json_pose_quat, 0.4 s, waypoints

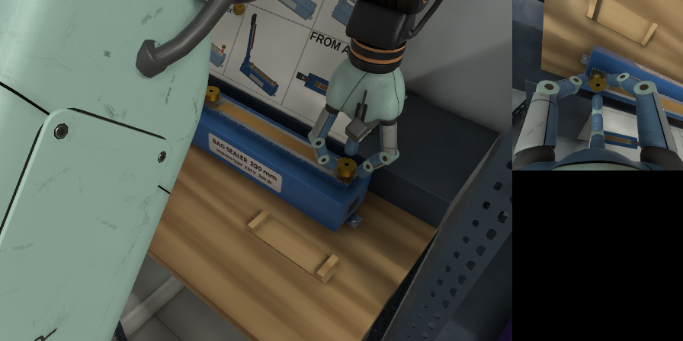R 518 -153 109, -1 0 -100, 52 86 0, 33, tips 0 -25 147, 21 12 146, -21 12 147. Base. Camera 48 -141 517, 70 17 -70, 28 -96 4
{"arm": {"position": [0.518, -0.153, 0.109], "rotation": [0.006, -0.269, -0.963, 0.001], "gripper": 0.033, "thumb": [0.000, -0.025, 0.147], "index": [0.021, 0.012, 0.146], "middle": [-0.021, 0.012, 0.147]}, "base": [0.000, 0.000, 0.000]}

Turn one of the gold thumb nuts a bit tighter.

{"arm": {"position": [0.518, -0.153, 0.100], "rotation": [0.002, -0.269, -0.963, 0.001], "gripper": 0.010, "thumb": [0.000, -0.019, 0.147], "index": [0.015, 0.008, 0.147], "middle": [-0.015, 0.009, 0.147]}}
